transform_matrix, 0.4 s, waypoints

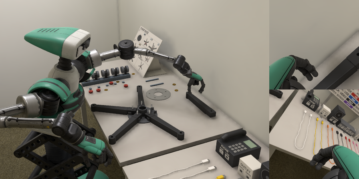R 354 -454 181, 1 -1 -100, 96 27 0, 50, tips 15 14 125, 24 80 126, 7 79 125, -10 40 66, -21 39 59. L 739 306 106, -1 0 -100, -91 -41 0, 50, tips 15 -14 124, 23 -79 125, 6 -79 125, -10 -40 66, -21 -39 60. Base. Camera 652 -1309 954, -15 87 -46, 99 15 -3
right matrix: -0.269 0.963 0.006 0.354 0.963 0.269 -0.014 -0.454 -0.016 0.002 -1.000 0.181; gripper: 0.050; thumb: 0.015 0.014 0.125; index: 0.024 0.080 0.126; middle: 0.007 0.079 0.125; ring: -0.010 0.040 0.066; little: -0.021 0.039 0.059
left matrix: 0.408 -0.913 -0.005 0.739 -0.913 -0.408 0.003 0.306 -0.005 0.003 -1.000 0.106; gripper: 0.050; thumb: 0.015 -0.014 0.124; index: 0.023 -0.079 0.125; middle: 0.006 -0.079 0.125; ring: -0.010 -0.040 0.066; little: -0.021 -0.039 0.060
base: 0.000 0.000 0.000

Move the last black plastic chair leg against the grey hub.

right matrix: -0.269 0.963 0.006 0.354 0.963 0.269 -0.013 -0.454 -0.014 0.002 -1.000 0.181; gripper: 0.051; middle: 0.006 0.079 0.125; little: -0.021 0.040 0.059
left matrix: 0.489 -0.872 0.005 0.787 -0.872 -0.489 0.010 0.284 -0.006 -0.009 -1.000 0.097
